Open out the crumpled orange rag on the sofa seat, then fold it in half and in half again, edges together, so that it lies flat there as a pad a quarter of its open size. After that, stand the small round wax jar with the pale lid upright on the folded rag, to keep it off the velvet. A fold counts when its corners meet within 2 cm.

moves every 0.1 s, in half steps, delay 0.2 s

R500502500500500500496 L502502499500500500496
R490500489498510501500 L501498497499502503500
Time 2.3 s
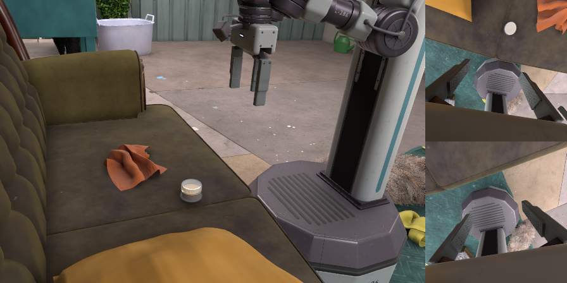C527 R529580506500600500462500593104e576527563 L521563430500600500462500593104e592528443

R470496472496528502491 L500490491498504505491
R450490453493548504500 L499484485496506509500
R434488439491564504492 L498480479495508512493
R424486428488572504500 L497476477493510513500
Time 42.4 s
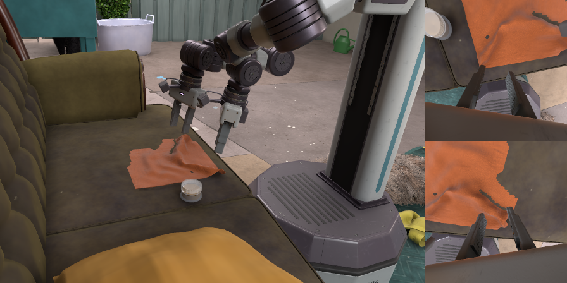C527 R479618492481598492429492570042e552567538 L510618468479598496501505600042e537523418

R428512422491530500500 L473516540504470504500
R428512422491530500500 L472514538504470504500
R432512427491530500500 L475514535504472504500e505524542
R442510437492524502500 L479510529503476505500e509524536
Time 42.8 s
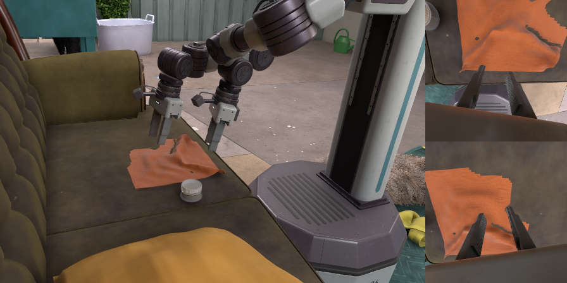C527 R464621478479597491446496584042e535561530 L504620476478597493480503598042e536526428

R457508450494518501500 L487510522502482504500e509520527
R476504470496510502500 L492506515502490504500
hold
hold
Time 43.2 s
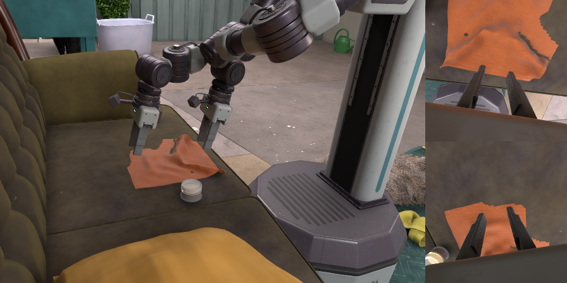C527 R452623466478597491461500592042e523551518 L500622482477597491464500593042e538531436

L502500499500500500500
R502500499500500500500
hold
R500506500 L500508500
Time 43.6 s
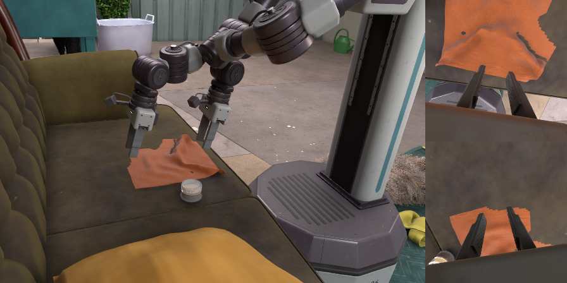C527 R451623464477597490463500593042e522550516 L499623482477597491462499593042e538532436

R500516500 L500516500
R500526500 L500526500e513518503
R497532499 L497534499e518522504
R497534499 L499536498
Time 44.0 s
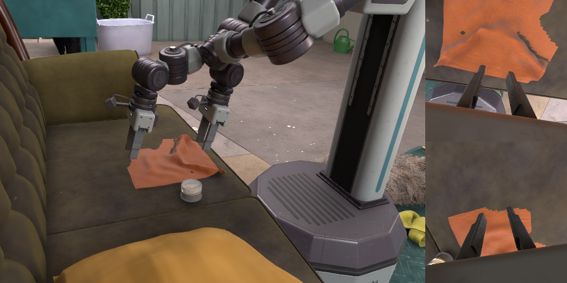C527 R451625464477597491463500593042e522549516 L499625482477597491462499593042e538532437

R497530499 L497532499
R500522500 L501522502
R501512502 L505512502
L511506504
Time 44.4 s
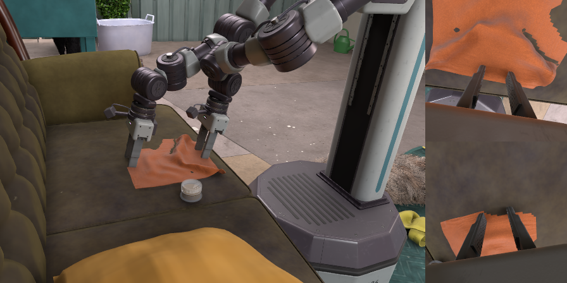C527 R450631464478597491463500593042e519546513 L499631482477597491462499593042e541536438

L513506504
L514506506502500499503e509512496
L513506504502500499503e513516494
L511506504e511512495
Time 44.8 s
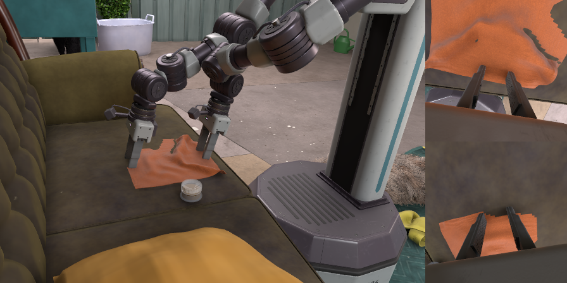C527 R450631464477597491463500593042e519546513 L500631483476597491462499593042e542537439

hold
hold
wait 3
R501506502500500500490 L504508500500500500490
R501508502500500500490 L504510500500500500490
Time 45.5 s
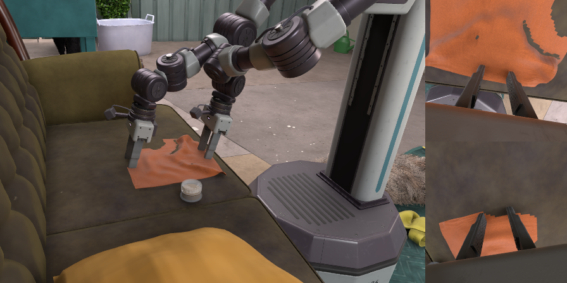C527 R450631464477597491463500593042e519546513 L501631484476597491462499593044e544539438

R500510500500500500490 L504512500502498499490
R500510500500500500490 L500512500502498499490
R500512500500500500490 L500514500502500499490
R500512500500500500490 L500514500502500499490
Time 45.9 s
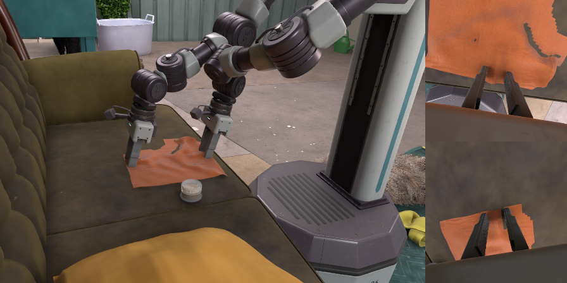C527 R450632464477597491463500593030e518545512 L501632483476597491462499593033e544539438

R501512502499500498490 L500514500502500499490
R503512501499500498491 L500514500501500502490
R503510501500500500494 L501512502501500502492
L503510501500500500495
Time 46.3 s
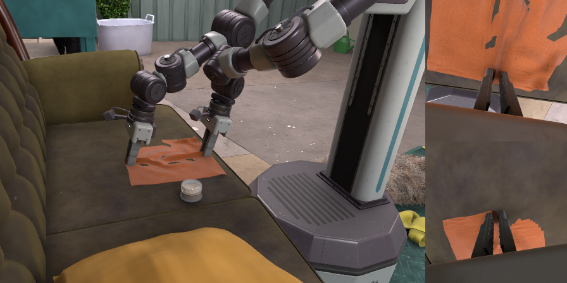C527 R450633464478597490463501593010e517544511 L501633483477597491462499593012e544539439

R503508501
L501508502
hold
Le509510496
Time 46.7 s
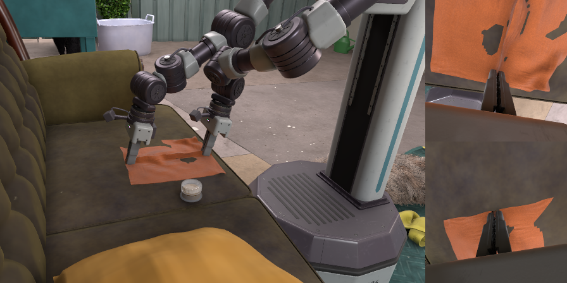C527 R450633464477597490463501593003e517544511 L501633483477597491463500593003e544539439

Le526526494
Le539540494
Le547544496
Le549544500
